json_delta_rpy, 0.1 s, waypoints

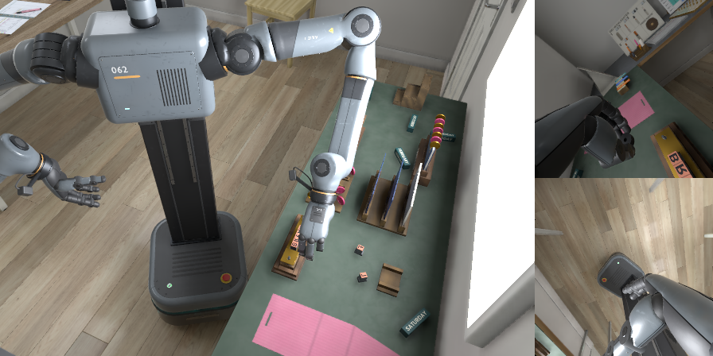R 249 -181 215, -9 91 -39, -20 -40 -89, 96, tips 17 -13 122, 29 106 123, 6 107 125, -18 107 121. L 440 344 121, 9 3 -100, -90 44 -7, 17, tips 17 -28 124, 25 -62 125, 6 -62 125, -14 -43 56. Base. Camera 975 137 1009, -66 12 -74, 15 99 2

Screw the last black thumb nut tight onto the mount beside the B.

{"right": {"position": {"x": -0.2, "y": 0.3, "z": 0.0}, "rotation": {"roll": -0.2, "pitch": -0.5, "yaw": 0.5}, "thumb": {"thumb_x": -0.1, "thumb_y": 0.1, "thumb_z": 0.0}}, "left": {"position": {"x": -13.7, "y": -23.2, "z": -10.0}, "rotation": {"roll": 0.0, "pitch": 3.1, "yaw": -27.4}, "grip": 0.03, "thumb": {"thumb_x": 1.3, "thumb_y": -16.0, "thumb_z": -4.3}, "index": {"index_x": -0.5, "index_y": 6.4, "index_z": -1.8}, "middle": {"middle_x": 0.0, "middle_y": 9.1, "middle_z": -4.1}, "ring": {"ring_x": 0.1, "ring_y": 0.0, "ring_z": -0.1}}, "base": {"forward": -0.7, "left": 0.0, "turn_left": 0.0}}
